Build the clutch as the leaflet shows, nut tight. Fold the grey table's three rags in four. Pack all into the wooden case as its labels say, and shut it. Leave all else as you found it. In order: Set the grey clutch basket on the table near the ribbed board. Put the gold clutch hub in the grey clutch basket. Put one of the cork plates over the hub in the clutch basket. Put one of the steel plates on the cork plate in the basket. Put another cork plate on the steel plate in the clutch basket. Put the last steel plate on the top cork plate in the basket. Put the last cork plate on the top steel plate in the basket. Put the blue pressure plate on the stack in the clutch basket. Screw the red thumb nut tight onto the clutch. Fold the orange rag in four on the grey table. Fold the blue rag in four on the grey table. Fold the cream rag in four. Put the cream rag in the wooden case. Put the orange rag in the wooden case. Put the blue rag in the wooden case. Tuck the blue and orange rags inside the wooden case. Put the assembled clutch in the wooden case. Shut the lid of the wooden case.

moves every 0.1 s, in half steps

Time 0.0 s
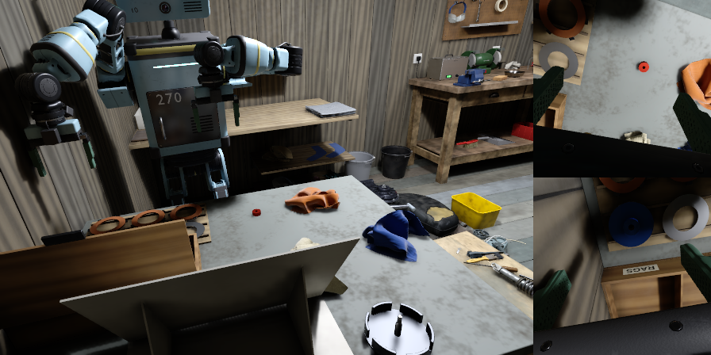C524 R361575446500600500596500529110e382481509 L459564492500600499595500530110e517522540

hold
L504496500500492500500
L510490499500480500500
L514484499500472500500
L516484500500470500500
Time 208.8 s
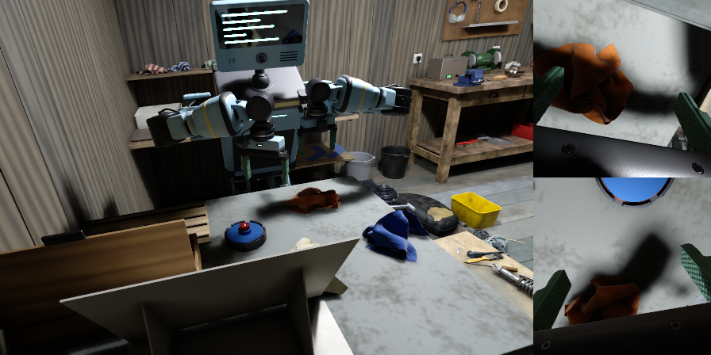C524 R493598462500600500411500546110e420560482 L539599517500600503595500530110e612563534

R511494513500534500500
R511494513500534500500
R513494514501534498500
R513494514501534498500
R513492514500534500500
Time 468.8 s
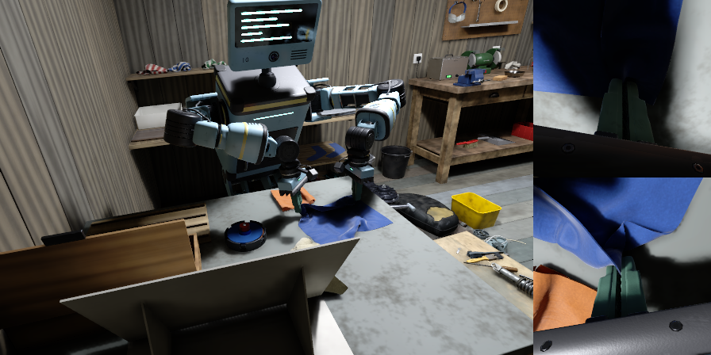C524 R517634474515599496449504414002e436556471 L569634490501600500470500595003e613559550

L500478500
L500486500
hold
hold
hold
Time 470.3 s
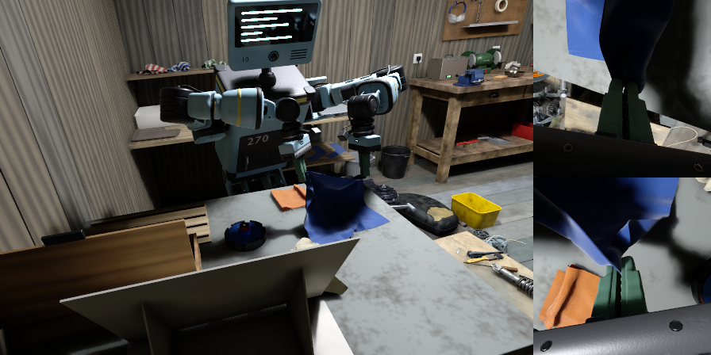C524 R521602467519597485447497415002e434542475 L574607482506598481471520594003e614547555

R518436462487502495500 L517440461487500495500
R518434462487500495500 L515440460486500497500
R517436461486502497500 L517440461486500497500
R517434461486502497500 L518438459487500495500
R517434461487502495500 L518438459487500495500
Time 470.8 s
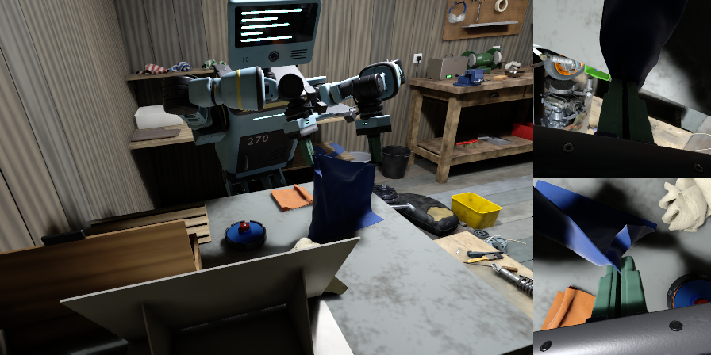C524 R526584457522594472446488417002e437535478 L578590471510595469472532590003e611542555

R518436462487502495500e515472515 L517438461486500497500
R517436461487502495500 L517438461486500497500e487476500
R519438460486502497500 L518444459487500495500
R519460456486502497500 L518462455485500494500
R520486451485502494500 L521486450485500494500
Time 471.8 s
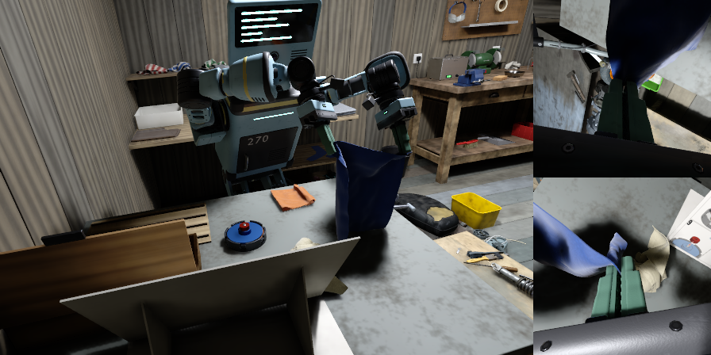C524 R536570432528581449441472424002e446532480 L589576446517583446476556579003e605540548

R521498452487502495500 L520498451484500496500
R512498470 L512498470
R505498491 L503498490
R500498500498500499500 L500498500
hold
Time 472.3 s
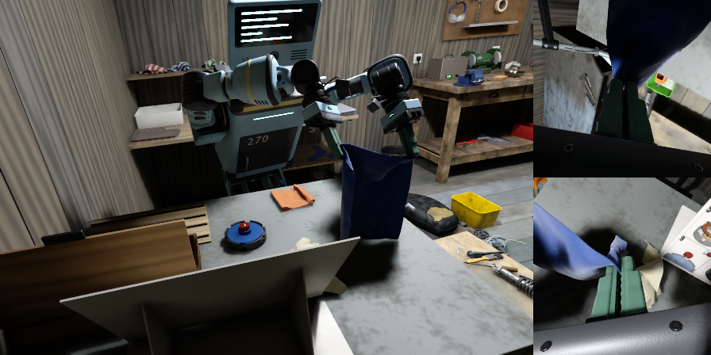C524 R539569426529578445440470426002e450534480 L591576441518579442477561576003e603542546

hold
hold
hold
L504500502
L506500501
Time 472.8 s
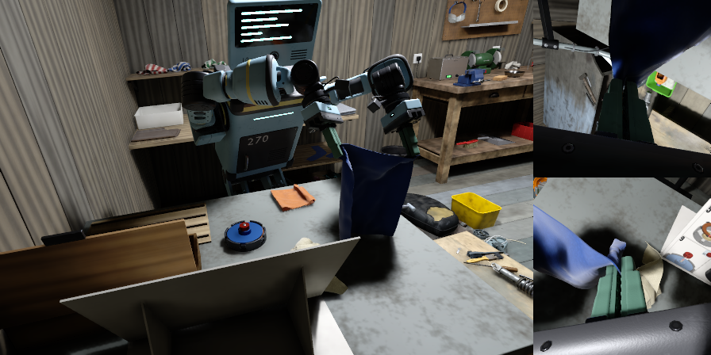C524 R538569426529578444440470426002e449534480 L592576441518579442477561576003e603542546

L508500502
L508500502
L510500503
L510500503
L508500502
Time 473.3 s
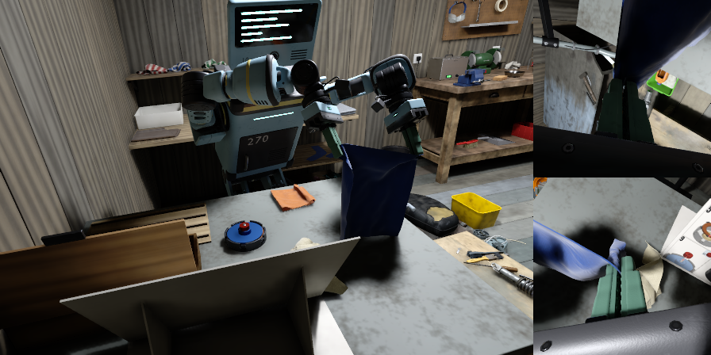C524 R538569426529578444440470426002e449534480 L594576442518579442477561576003e604542547

L508500502
L510500503
L510500503
L500500500
hold
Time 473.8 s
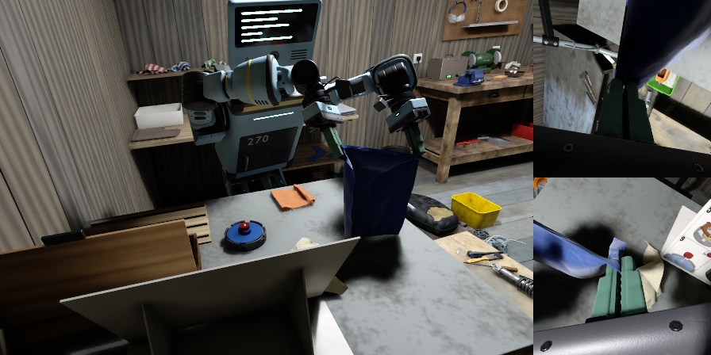C524 R539569426529578444440470426002e450534480 L595576442518579441477561576003e605543548

hold
hold
hold
hold
hold
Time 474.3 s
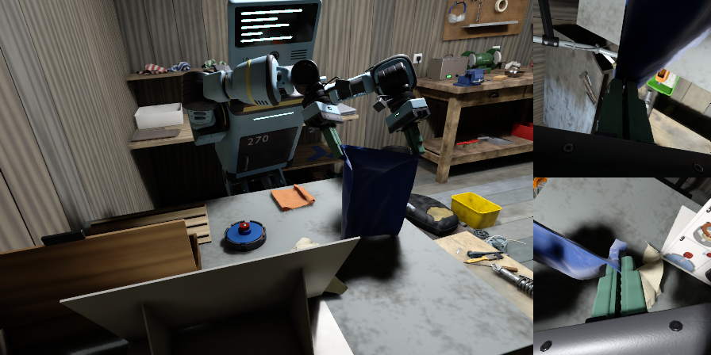C524 R539569426529578444440470426002e450534480 L595576442518579442477561576003e605543548

hold
hold
hold
hold
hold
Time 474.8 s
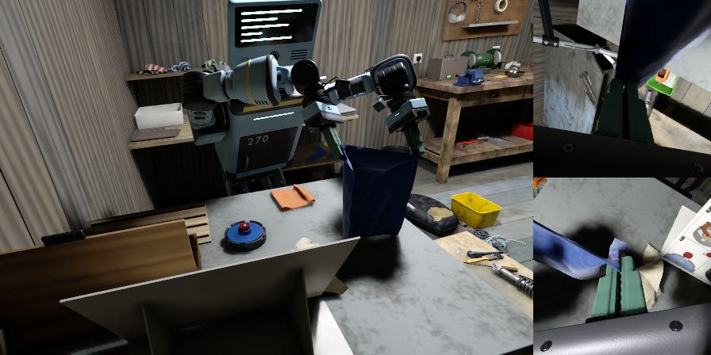C524 R538569426529578444440470426002e450534480 L595576442518579442477561576003e605543548

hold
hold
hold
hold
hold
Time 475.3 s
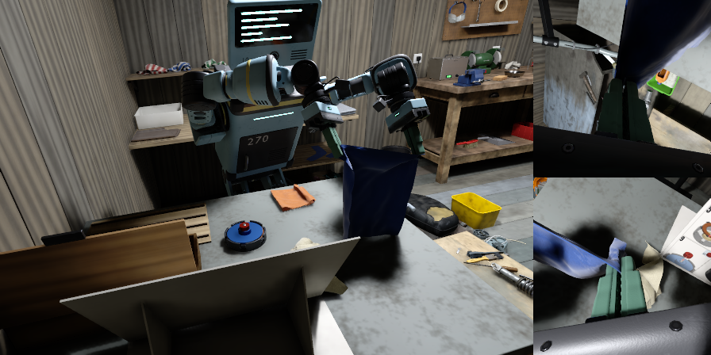C524 R538569426529578444440470426002e450534480 L595576442518579442477561576003e605543548

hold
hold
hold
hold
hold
R495508513502492505500 L495506513502498501500
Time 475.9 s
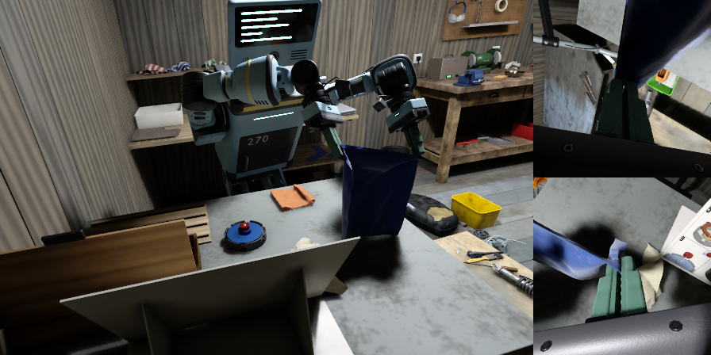C524 R538570426529578445441469426002e450534480 L595576442518579442477561576003e605543548

R492514527501482510500 L489514528506498501500
R488518534502478513500 L486518534508500502500
R488518534502478513500 L485518533510500503500
R489518533502478513500 L486518534510498503500
R491520534502480513500 L486518534510498503500
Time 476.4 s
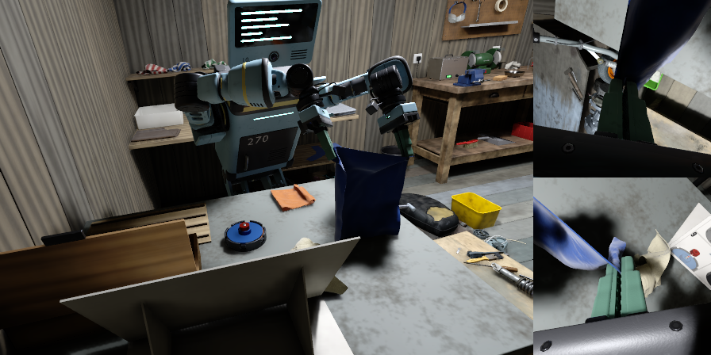C524 R536574435530582452460465415002e445534479 L591581451517584448475555580003e608542551

R487526541502488508500 L485526540513500505500
R483532548503496504500 L484534546515500506500
R480536549504498502500 L482536549518500505500
R482536549 L482536549519500506500
R483536548 L482536549519500506500
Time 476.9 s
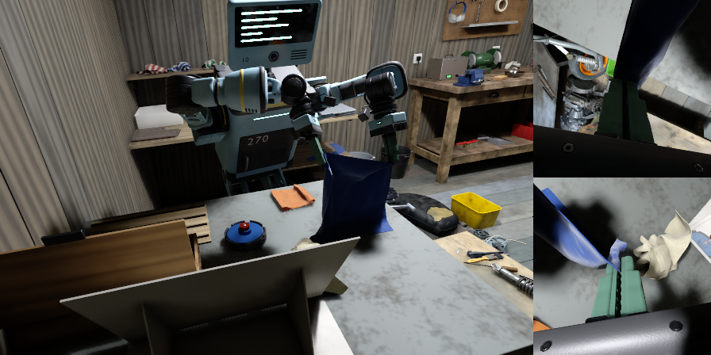C524 R531583448530584455465466413002e439535478 L587590463512591461472541587003e612544554

R483536548504500502500e484498500 L482536549518500505500
R482538549e486496501 L483536552518500505500
R482536549 L484534550519500506500
R483536548 L482536549519500506500e507502508
R483536548 L483536548519500506500
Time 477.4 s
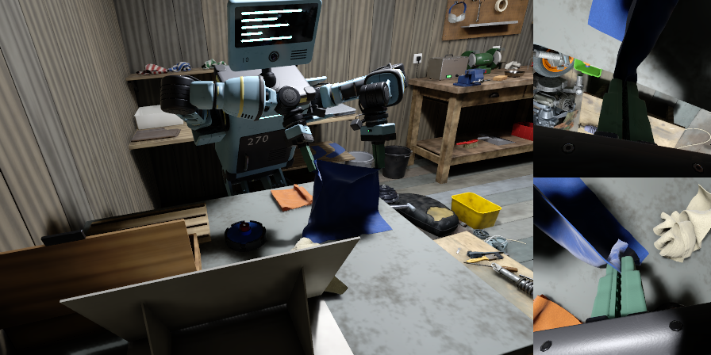C524 R527593461529585456465466412002e435535478 L582599477508597477471525592003e614546557

R483536548 L483536548518500505500
R483536548498500499500 L483536548518500505500
R481536547 L483536548519500506500
R481536547 L483534548519500506500
R483536548498502499500e507500499 L482536549517500507500
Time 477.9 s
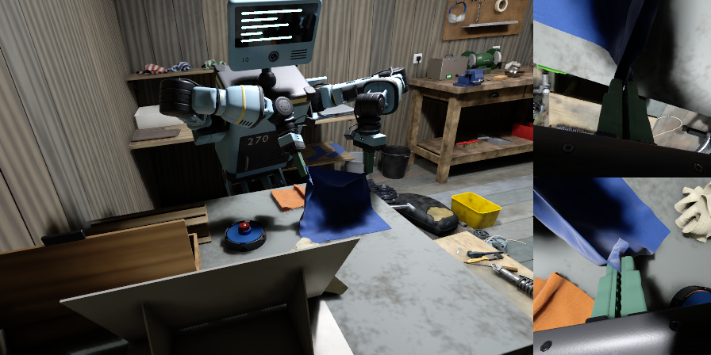C524 R522603474530584455465466413002e434537477 L577609490503600493470507595003e616549558

R485534544 L485532544515500506500
R491520529 L491520529511500504500
hold
hold
R500500500
hold
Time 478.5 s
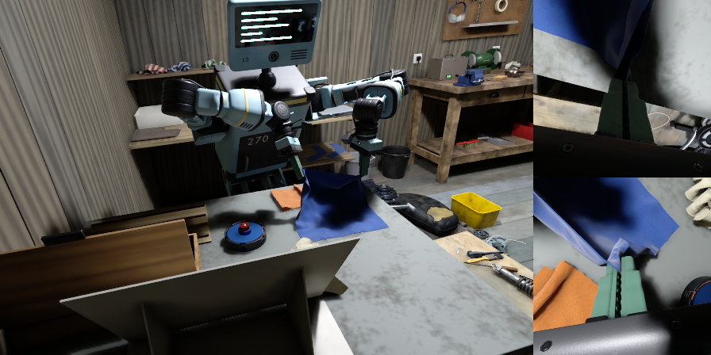C524 R520606479530584454464465413002e436537477 L576613495500600500470500595003e617551559

hold
R500500496506510497500 L501500498
R500500491513520493500 L501500494
R501500489515526493500 L500498491
R501498489517526493500 L499498493
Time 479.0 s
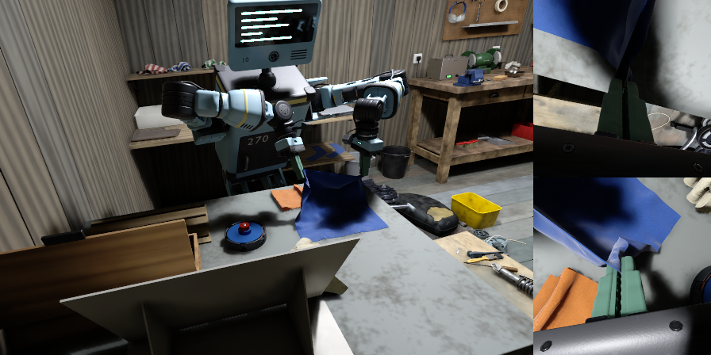C524 R521606477527586457450475417002e436538476 L576613493500600500470500595003e617551558

R500498491517524493500 L501498494
R500498491515526493500 L501498494
R503498490515526493500 L501498494
R503498490516526491500e496500500 L501498494
R501500489516526491500e496502500 L502498492
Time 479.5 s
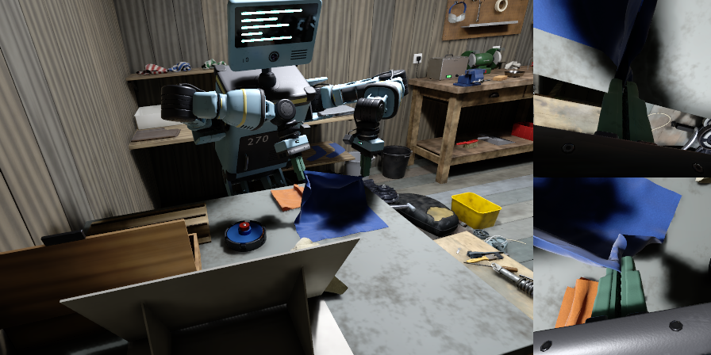C524 R521606475524590465430491429002e435540476 L576612492500600500470500595003e616551557

R501498489515524493500 L500498491
R503500486513524493500 L502502488
R503504479513526493500 L502504483498500499500
R504506475511526492500 L502504480496502498500
R504504475511526492500 L503502479496502498500
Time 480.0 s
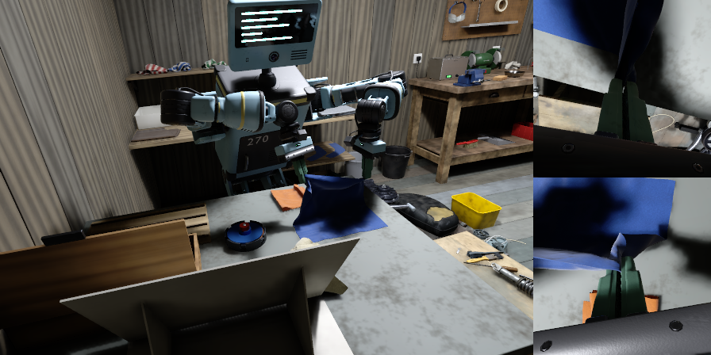C524 R522607470523593470415504447002e434543475 L576612488501600498470502596003e615552555

R504502475511526492500 L504504480496500498500e493498492
R504502475510526494500 L503504481496498498500e493498492
R504504475510526494500 L503504481496500498500e494496494
R504506475511528492500 L503506481496500500500
R504508472511528492500 L503506479494500499500
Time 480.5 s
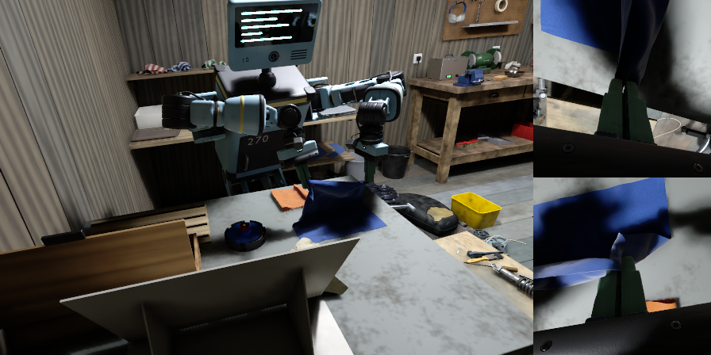C524 R523608463522594475405514471002e435546474 L577614482501600494470506595003e613552552

R503512474508528493500 L503510479
R503514474508528493500 L503512479496500498500
R504514472510528494500 L503514479496500498500
R504514472510530494500 L503512479496500498500
R504516472508528493500 L504512480496500498500
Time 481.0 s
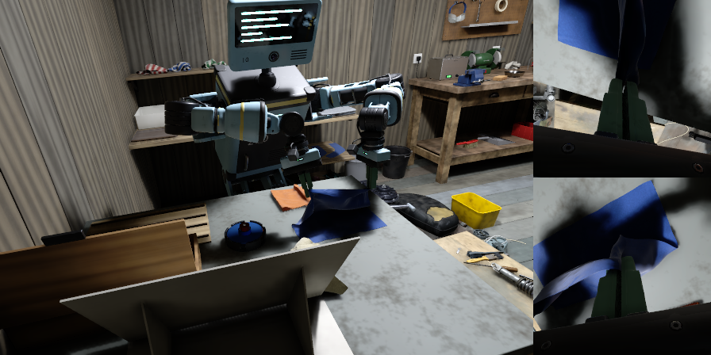C524 R524612456521595477402521498002e436550473 L577617476503600491470509595003e611554549

R503518474506522494500 L504516480495500497500
R501522473504516497500 L504520480
R501524473502512496500e505508498 L502520480496500498500
R503524474502510496500 L503520481496498498500
R501512482501506498500
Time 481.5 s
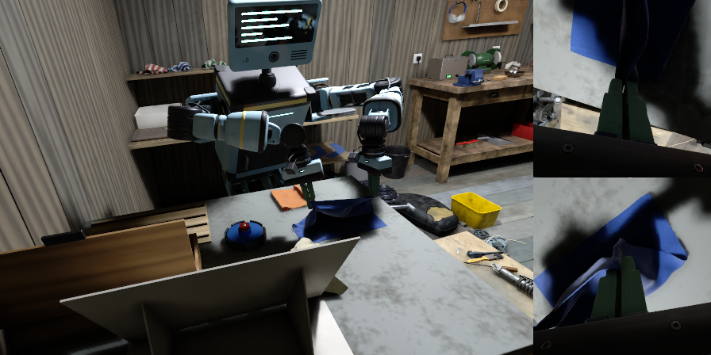C524 R525618449521595478404524512002e438553472 L578621471504599488470513595003e609556547

L502504496498500499500
hold
hold
hold
R489488508494488503500 L493494505503500499500
R479476518490476506500 L484486509506500501500
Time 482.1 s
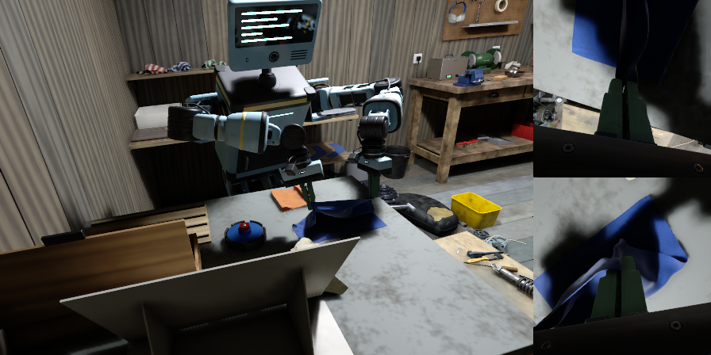C524 R525618449521595478404524511002e437553472 L578621471504599487471514595003e609556546

R474468522490472506500 L481482510506500501500
R474470522490472506500 L481482510506500501500
R477470522489472508500 L481482510506500501500
R476472523489472508500 L481484510506498501500
R479480525492474507500 L483488514506498501500
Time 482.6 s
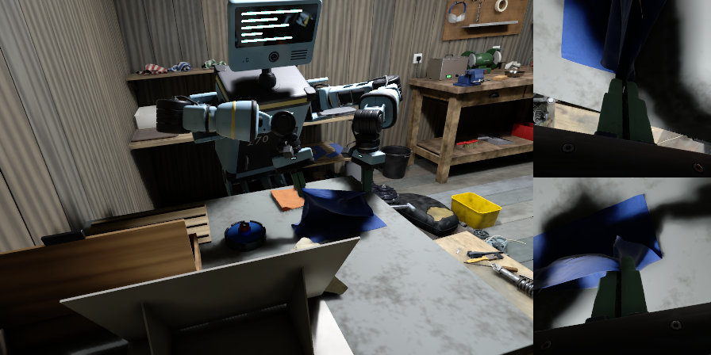C524 R518609456522594474403517481002e430548473 L572616474503600493470508595003e607554545

R480490528492478507500 L485492519505500503500
R482492529490478506500 L489496521505500503500
R484492530490478506500 L488496523506500501500
R484494530491480504500 L486494522
R482494529491480504500e485482507 L486494522504500500500
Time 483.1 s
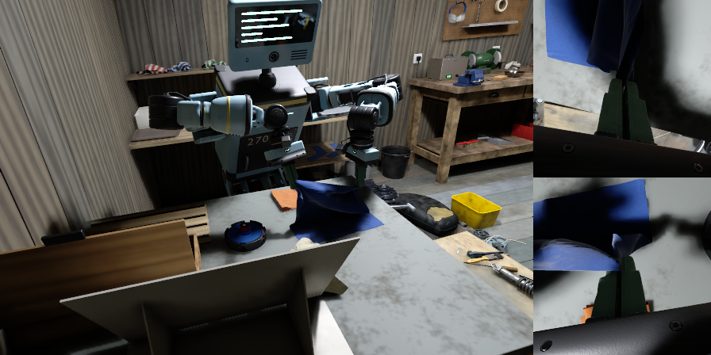C524 R513607464523593470409510460002e425546474 L568615479501600497470503595003e607553546

R481494531490480506500e483484507 L486496522506500501500
R484494530490480506500e488490505 L488496523506500501500
R485500531491484504500e491494504 L490500522505500503500
R488502530492488502500 L491502520505500503500
R490508531492490502500 L494506524506500501500
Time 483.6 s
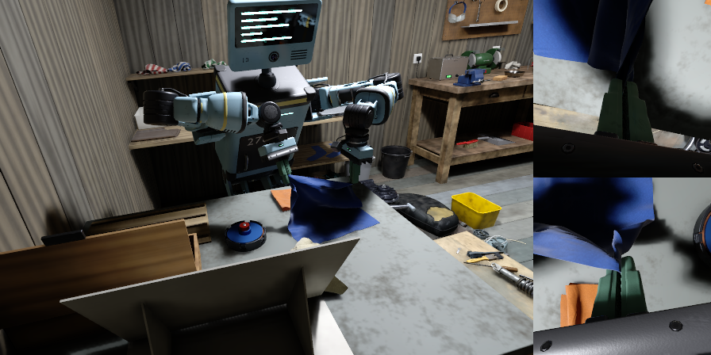C524 R509606472524591466416502446002e422543476 L565614485499600502470498595003e608553547

R491506529492492502500 L495506522504500500500
R494504519495494502500 L497504514
L497502505502500501500
hold
hold
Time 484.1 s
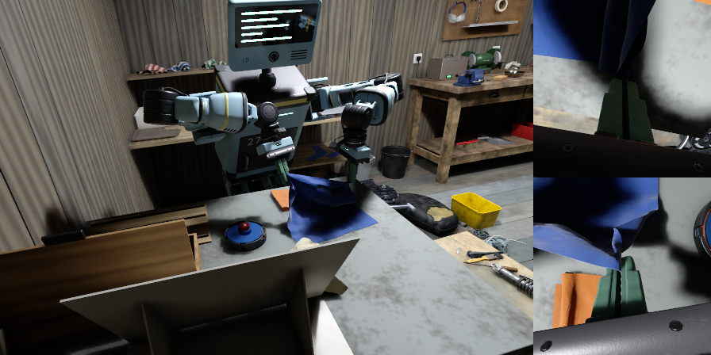C524 R508607476525589463419499442002e422542476 L564615488499600504470495595003e609553548

hold
hold
hold
hold
hold
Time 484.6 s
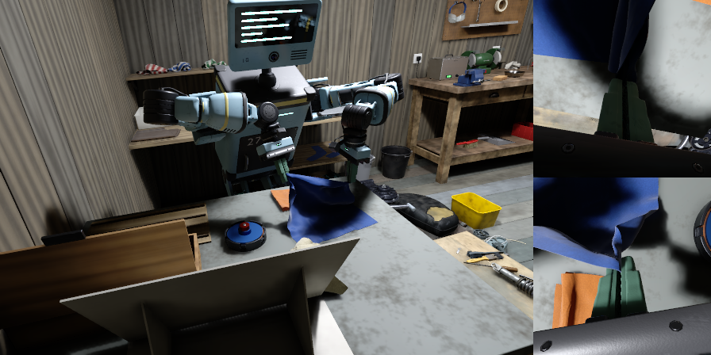C524 R508607476525589463419499442002e422542476 L564615488499600505470495595003e609553548

hold
hold
hold
hold
hold
hold
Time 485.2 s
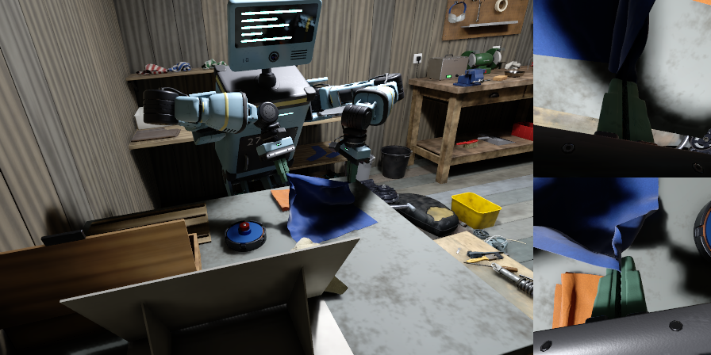C524 R508607476525589463419499442002e422542476 L564615488499600505470495595003e609553548

R504502493505510498500 L503500495498500499500
R506502485511520497500 L503500490496500498500
R509502480512526495500 L505500487496500498500e495492497
R508502481512526495500 L505500487496500498500
R508500481512524495500 L504498489496500500500
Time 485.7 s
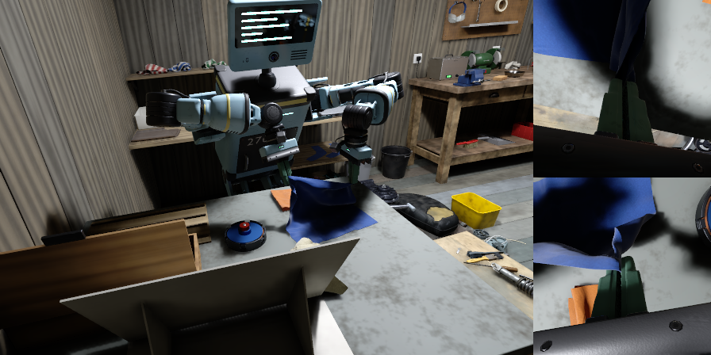C524 R510608472522592467409507459002e424544475 L565615485500600502470498595003e608552547

R508500481512524495500 L504500489496500500500
R508502481512526495500e505500498 L504500489495500497500
R508502481512526495500 L502500488495500497500
R508500481512524495500 L502498488
R508502481512524495500 L505500487496500500500
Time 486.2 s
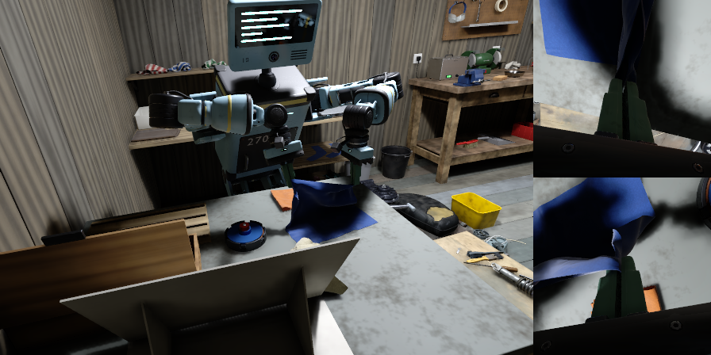C524 R512608467519594472403514480002e426545474 L566615482501600498470502595003e608552547

R509506480512526495500 L505504487
R509510480510526494500 L504506484496500498500
R509512480509526496500 L504508484496500498500
R509512480509526496500 L504508484
R511510481509526496500 L506508485497500501500
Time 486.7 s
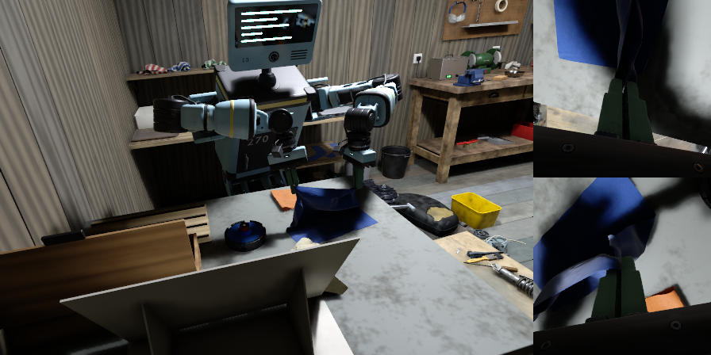C524 R514611461517596478402519508002e429548473 L567616478502600495470505595003e607553545

R511510481510526494500 L506508485496500500500
R508510481510526494500 L504510484
R508510481509526496500e513506498 L504510484498500499500
R511510481509526496500e514502499 L504508484496500498500
R511512481511526497500 L506508485
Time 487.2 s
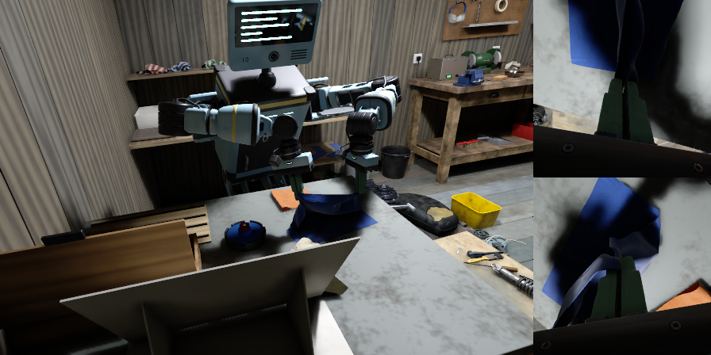C524 R517613456516597483408521533002e432550472 L568619474503600492470509595003e606555544

R509520480511528497500 L506514485498500499500
R510526478509528496500 L505520482496500498500
R511528479511530497500 L505522482
R509526480511530497500 L504522484496500500500
R509526480510530499500 L506520485
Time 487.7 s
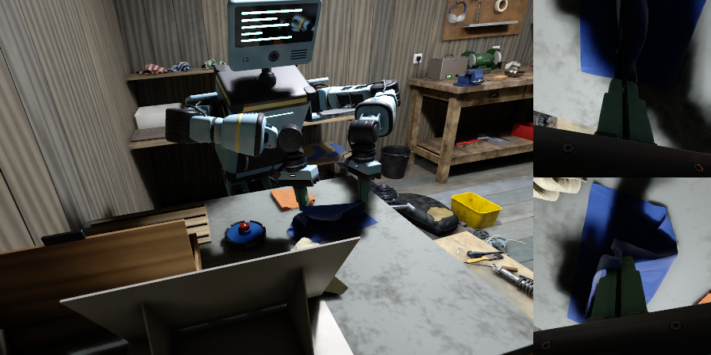C524 R519620451515598488421519559002e436555471 L570624469503599489471511595003e604558542

R509528480508528498500 L506520485
R507528483505518498500 L505522487498500499500
R505528487 L501522489
R504526489 L502520492498498499500
R503526490 L504518493
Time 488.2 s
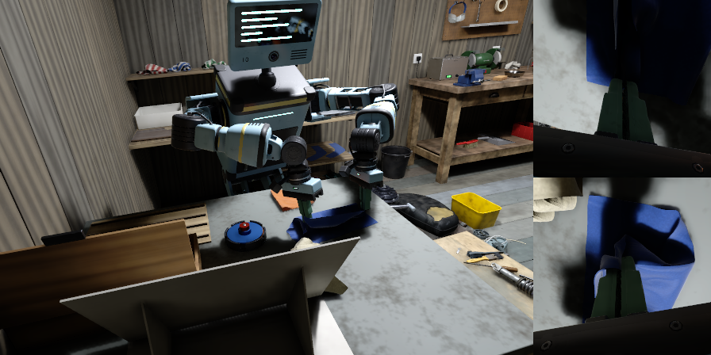C524 R521628447514599490428517567002e440560471 L571630466504599488470513595003e603561540

R503516495 L502512496498500499500
hold
L500500500
hold
hold
R499512497
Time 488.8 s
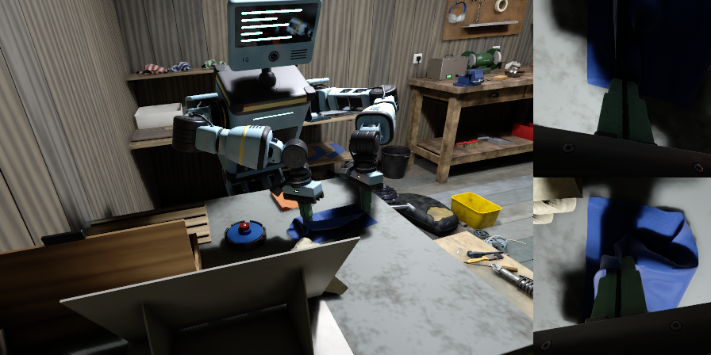C524 R521629446514598490428517567002e440561471 L571631466504599487470513595003e603562540

R500524496
R500530496
R502524496500500500520
R501516498
hold
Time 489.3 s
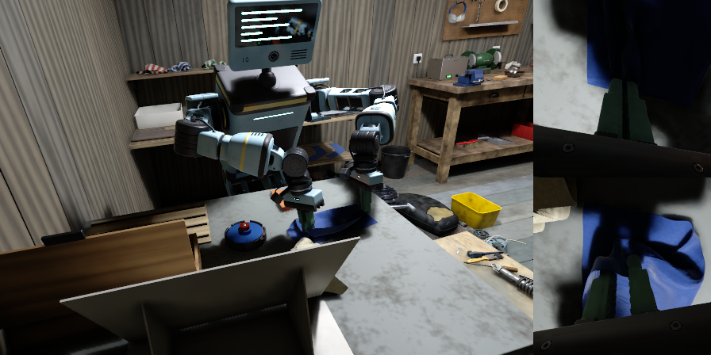C524 R521635445514599490428517567020e441564471 L571631466504599487470513595003e603562540

hold
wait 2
R498500499500500500506
R491500495
R480500491
R474500488
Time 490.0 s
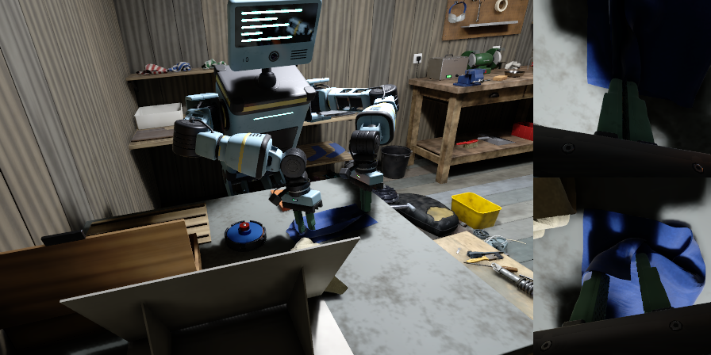C524 R519635444514598490428517567028e439564470 L571631466504599487470513595003e603562540

R474500488
R476502489
R476498489500500500505e479494500
R483482493e486482501
R489464494
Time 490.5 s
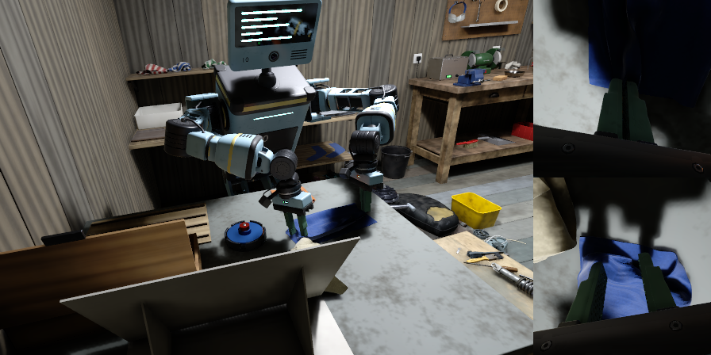C524 R513634442514598490428517567033e434563470 L571631466504599487470513595003e603562540

R496456500
R495456502502502501522
R497458505504512505500
R499462511508522507500
R500462516508528507500
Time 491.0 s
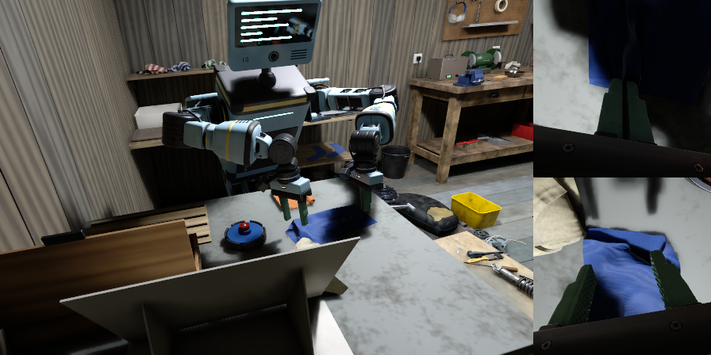C524 R512622443511599492434514574055e434557471 L571631466504599487470513595003e603562540

R499462518509528509500
R499460518509528509500
R500462516510528508500
R500464516510528508500
R500466516507526508500
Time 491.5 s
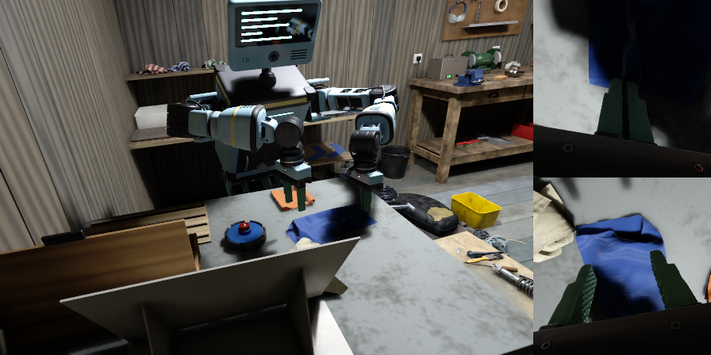C524 R512612447503600498455503589055e438551472 L571631466504599487470513595003e603562540

R499478511504518505500
R500492504
hold
hold
hold
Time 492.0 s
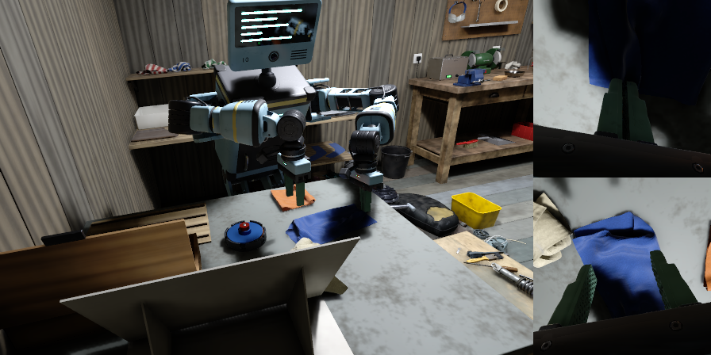C524 R512609448501600500462500593055e439549473 L571631466504599487470513595003e603562540

L503506490
L506512481
L506514476
L505514478497500501500
L502514488
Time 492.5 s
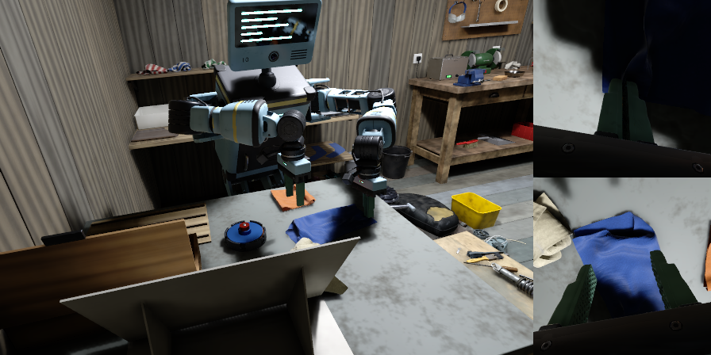C524 R512609448501600500462500592055e439549473 L572633461504599487470514594003e600564538

L501514498
L499514502
L500514504500500500515
L498510504
hold
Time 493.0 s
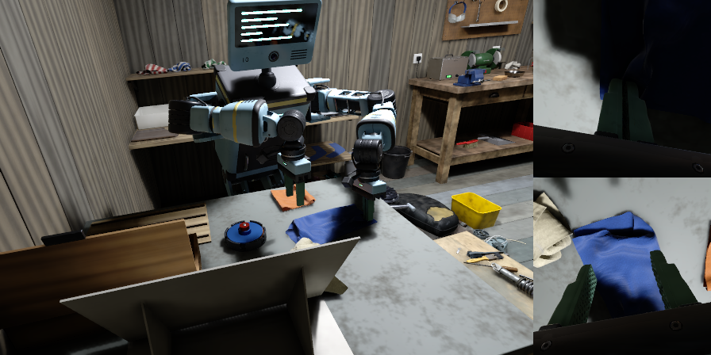C524 R512609449501600500462500592055e439549473 L572636461504599486470514594003e600566538

hold
hold
hold
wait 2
L500504500500500500522
L501504498
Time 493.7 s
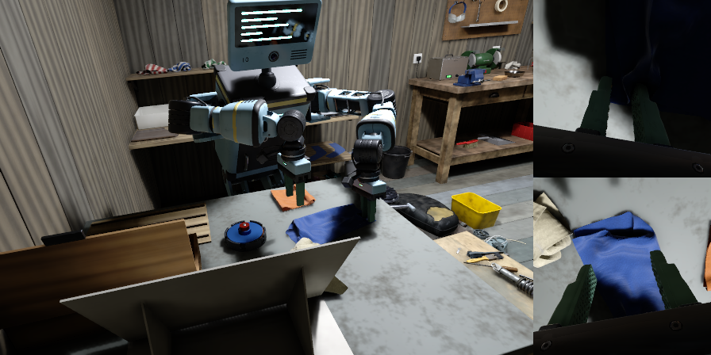C524 R512609449501600500462500592055e439549473 L572636461504599486470514594029e600566538

L502504496
L502506496
L503506495
L504506493
L502504492
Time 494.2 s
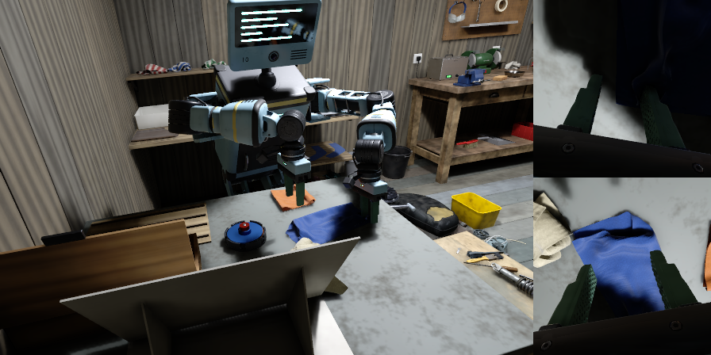C524 R512609449501600500462500592055e439549473 L572636460504599487470514594040e599566537

L501492494
L502478496
L502466496
R500498500 L501464498
L501462498
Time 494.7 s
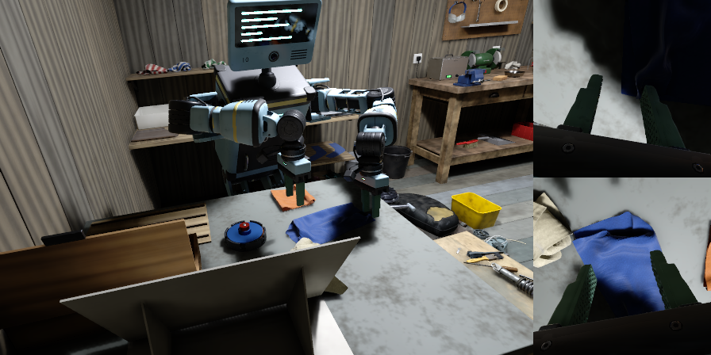C524 R512609448501600500462500592055e439549473 L573629459504599486470514594040e599564537

L501466498
L501480498
hold
hold
hold
L492486511503514499507e501482503
